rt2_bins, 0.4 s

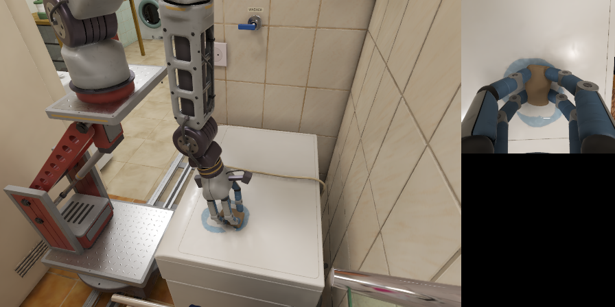R 587 -196 832, 29 -1 -96, -3 -100 0, 19, tips 18 -17 147, 18 18 148, -18 18 149, -18 -18 149. Camera 692 -636 1397, -18 76 -63, 98 21 -2

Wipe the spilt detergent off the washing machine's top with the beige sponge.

0 130 158 128 128 128 128 247 128 128 128 128 128 128 128 128 128 128 128 128
